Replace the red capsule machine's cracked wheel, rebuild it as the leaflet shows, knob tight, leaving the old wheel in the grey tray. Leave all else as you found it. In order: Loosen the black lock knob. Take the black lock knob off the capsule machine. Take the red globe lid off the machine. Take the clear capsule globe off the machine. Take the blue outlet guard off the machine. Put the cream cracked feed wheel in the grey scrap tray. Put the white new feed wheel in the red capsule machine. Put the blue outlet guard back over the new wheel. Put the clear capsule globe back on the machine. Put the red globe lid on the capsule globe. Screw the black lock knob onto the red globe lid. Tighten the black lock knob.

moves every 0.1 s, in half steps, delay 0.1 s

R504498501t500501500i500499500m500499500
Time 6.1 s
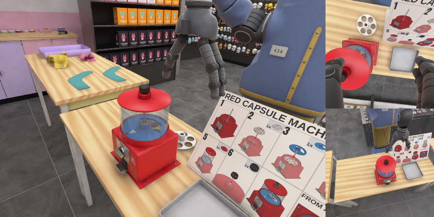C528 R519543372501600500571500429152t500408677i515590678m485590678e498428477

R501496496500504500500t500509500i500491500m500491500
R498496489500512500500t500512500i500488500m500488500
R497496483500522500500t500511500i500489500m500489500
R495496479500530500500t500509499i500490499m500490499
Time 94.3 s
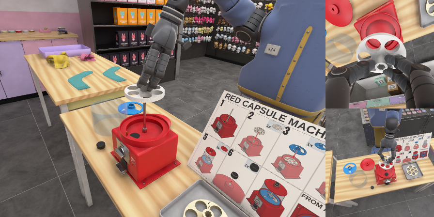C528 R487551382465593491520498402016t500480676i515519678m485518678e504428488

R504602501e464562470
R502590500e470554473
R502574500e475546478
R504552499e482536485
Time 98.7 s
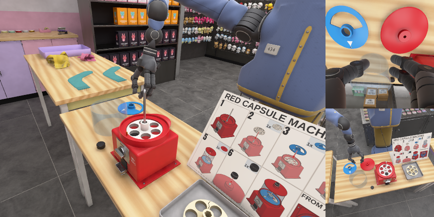C528 R473590454478595478568499427045t500465677i515533678m485533678e495464570

R455546588504480499500
R456550584502480500500e531606594
R459554580502482500500e532622590
R470552562502486500500e523598558
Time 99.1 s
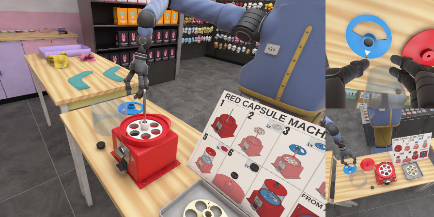C528 R463601473483596477578499438045t500465677i515533678m485533678e501482591

R480544535502490502500e512562528
R492522511502496502500e503530509
hold
R504496499
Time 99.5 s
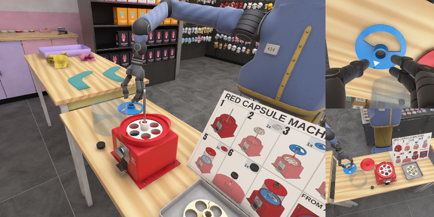C528 R459609480484596477582500443045t500465677i515533678m485533678e504496599

hold
R502500500
R502512498e498516500
R502528498500498500500e496528499
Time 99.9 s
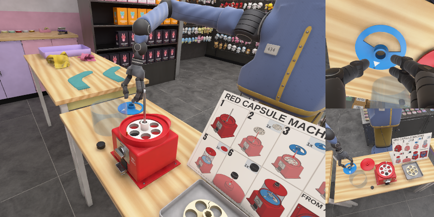C528 R459609480484596477582500443045t500465677i515533678m485533678e504497599

R502538498e497538504
R500540500t500503500i500497500m500497500e498534502
R502534500i500498500e498524500
R502522498t500502500i500498500
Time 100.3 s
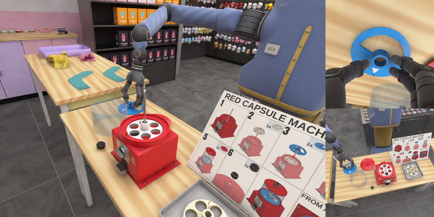C528 R459618480484596477582500443043t500467677i515532678m485532678e503503598

R504510499t500503499i500497499m500497499
Rt500507498i500495499m500495498
Rt500510497i500492499m500492498
Rt500510498i500492499m500493499
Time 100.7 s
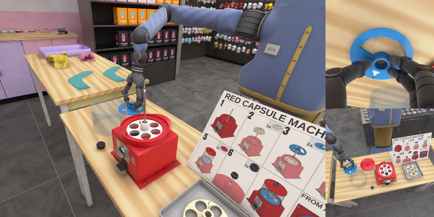C528 R459620479484596476582500443035t500472675i515530677m485528677e503504598

Rt500508498i500491499m500493499
Rm500493499
Rt500507498i500491498m500492498
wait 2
R502482500t500508498
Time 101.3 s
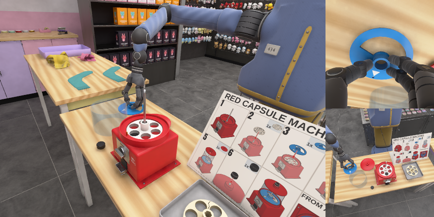C528 R459620479485596476582499443030t500474675i515528677m485526677e503504598

R502460500
R506428491
R509404479t500505499i500495500m500496499
R514394462t500506499i500494500m500495499e490464484
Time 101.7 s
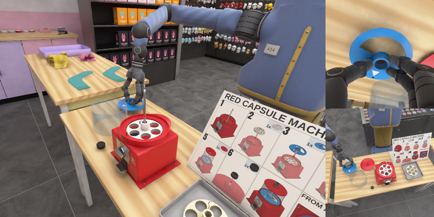C528 R459610479484596476582499443030t500474675i515527677m485526677e504503599

R517398448t500507498i500493499m500494499e479456466
R521404434t500509497i500492498m500493498e471454453
R524412429e470450447
R525416423t500510497i500491498m500491498e469448440
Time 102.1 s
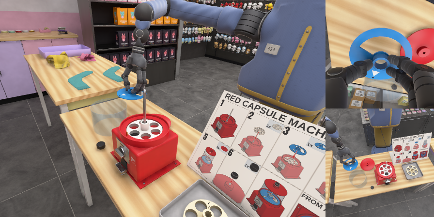C528 R462590467484596476582500443030t500474676i515527678m485526677e500494593

R525418419e470448436
R528422415e470446432
R528428413e473448431
R529430411e474450425
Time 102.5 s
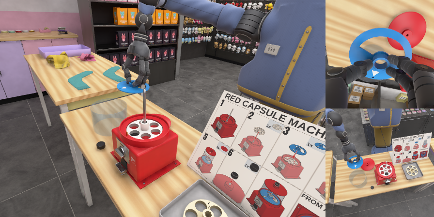C528 R467573450484596476582500443029t500474676i515527678m485525678e494482578

R529434409e476452421
R529436407e482444422
R529440407498500500500e493430418
R530440406e499426419
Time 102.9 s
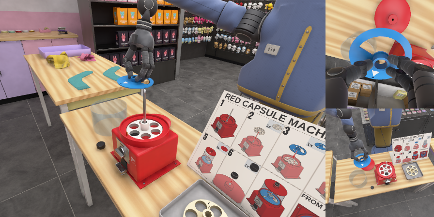C528 R473560431484596476582500443029t500474676i515527678m485525678e489469560

R532444404e498440415
R530446402e494456410
R531450400e495462408
R532454400e499466407
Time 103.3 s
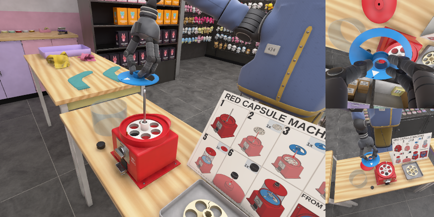C528 R479549410484596476582499443029t500474676i515527678m485525678e488455541

R532460400e501470407
R532468402e503476407
R529480407e502484411
R524498429e498498435
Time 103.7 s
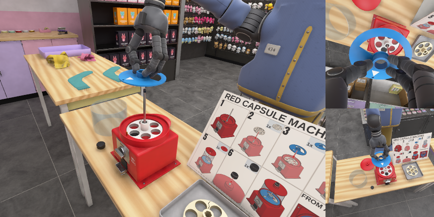C528 R485542389484596476582499443029t500474676i515527678m485525678e489447519

R515512458
R507512483
hold
R504496501498500500500
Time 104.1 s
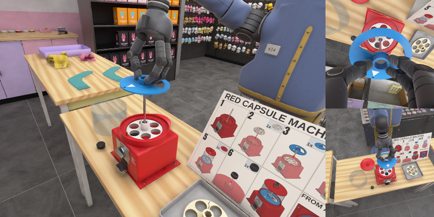C528 R487544381484596476582499443029t500474676i515527678m485525678e489447509

hold
R504500499
R500508500500498498500
R498518502499496494500
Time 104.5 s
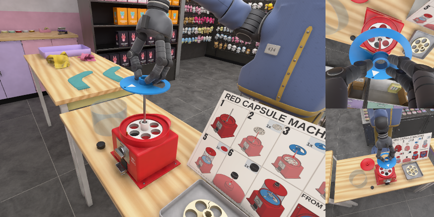C528 R487544381485596475582499443029t500474676i515527678m485525678e489447509

R498526502
R500536500
R504554499t500508498i500492497m500493498e487528492
R504570499t500506499i500494498m500495499
